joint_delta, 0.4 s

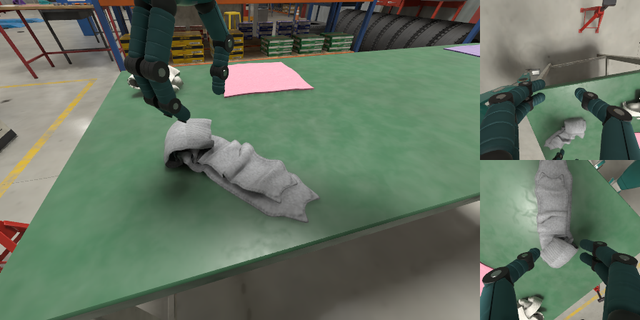R joints 100 28 -80 92 93 -84 -59, 419 36 939, 0 -2 -100, -80 60 -1, 61, tips 0 -40 145, 12 38 146, -12 39 146. L joints 109 94 -100 120 -76 77 42, 379 341 1001, 0 0 -100, 100 -3 0, 45, tips 0 32 145, 12 -30 146, -12 -31 146. Torso joints 478. Base. Head -3 43. Camera 191 -4 1036, 73 -4 -68, -5 -100 0

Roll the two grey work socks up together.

R488533506551495498367501t500499500i500500500m500501500 L500500500500500500500501t500501500i500500500m500500500 B500500500
